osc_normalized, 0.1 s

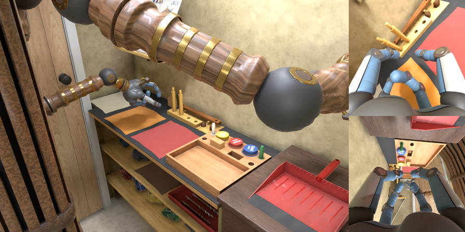R 643 -412 1088, -7 64 -76, -76 46 46, 35, tips 0 -28 179, 28 0 179, 0 27 179, -27 0 179. L 568 271 931, 75 -10 -65, -12 -99 1, 75, tips 0 45 179, 40 0 179, 0 -49 179, 26 0 114. Base. Camera -171 -857 1531, 54 71 -46, 78 -63 -5

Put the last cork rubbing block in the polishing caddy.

[0.000, 0.000, 0.000, 0.000, 0.000, 0.000, 0.64, 0.000, 0.000, 0.000, 0.000, 0.000, 0.000, 0.000, 0.000, 0.000, 0.000, 0.000, 0.000, 0.026, 0.134, -0.011, 0.000, -0.012, -0.022, 0.23, 0.000, 0.000, 0.000, 0.000, 0.000, 0.000, 0.000, 0.000, 0.000, 0.000, 0.000, 0.000, 0.000, 0.000, 0.000]
